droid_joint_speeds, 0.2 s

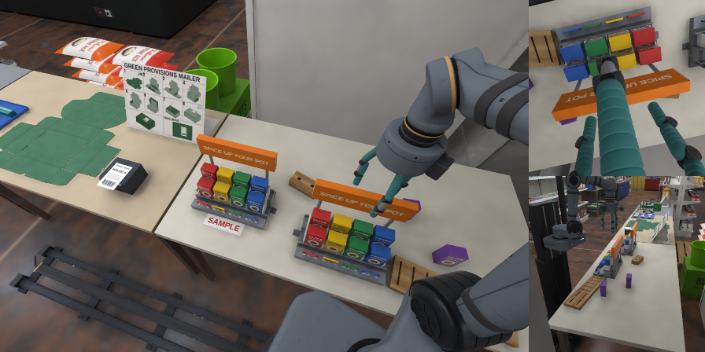R joints 12 -55 -3 110 -25 87 153, 402 137 326, 0 0 -100, -69 72 0, 90. Torso joints 791. Base. Camera 2 207 816, 50 31 -81, 52 -85 0

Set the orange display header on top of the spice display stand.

done
